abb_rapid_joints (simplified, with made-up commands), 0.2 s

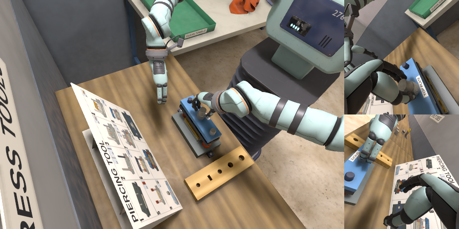R joints 43 57 -38 100 99 -72 6, 491 -206 187, 0 0 -100, 59 81 0, 65, tips 13 0 104, 20 78 105, 5 79 105. L joints 82 30 -87 91 104 -45 -2, 415 -74 157, 0 2 -100, -5 100 2, 30, tips 15 -17 105, 20 -60 105, 5 -60 106. Torso joints 374. Base. Camera 784 114 741, -40 -35 -85, -75 66 9
T_ROB_R: MoveAbsJ [42.8,57.4,-38.1,100.3,99.1,-72.4,5.6], v10, fine, tool0;
T_ROB_R: g_MoveTo 65.3;
T_ROB_R: Set_thumb [12.9,0.4,104.1];
T_ROB_R: Set_index [20.1,78.0,105.4];
T_ROB_R: Set_middle [5.2,78.7,104.8];
T_ROB_L: MoveAbsJ [81.6,29.8,-86.7,91.1,103.8,-45.3,-1.9], v10, fine, tool0;
T_ROB_L: g_MoveTo 30.0;
T_ROB_L: Set_thumb [15.2,-17.3,105.0];
T_ROB_L: Set_index [19.7,-59.9,105.4];
T_ROB_L: Set_middle [4.8,-59.9,105.7];
Set_torso [374.2];
Set_base [0.0,0.0,0.0];

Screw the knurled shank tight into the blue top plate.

T_ROB_R: MoveAbsJ [42.8,57.4,-38.1,100.2,99.1,-72.4,5.5], v10, fine, tool0;
T_ROB_R: g_MoveTo 64.8;
T_ROB_R: Set_index [20.2,78.6,105.4];
T_ROB_R: Set_middle [5.2,79.2,104.8];
T_ROB_L: MoveAbsJ [85.5,30.8,-92.3,98.2,79.3,-41.7,37.8], v150, fine, tool0;
T_ROB_L: g_MoveTo 22.9;
T_ROB_L: Set_thumb [12.2,-24.3,105.0];
T_ROB_L: Set_index [19.7,-54.9,105.4];
T_ROB_L: Set_middle [5.8,-54.9,105.7];
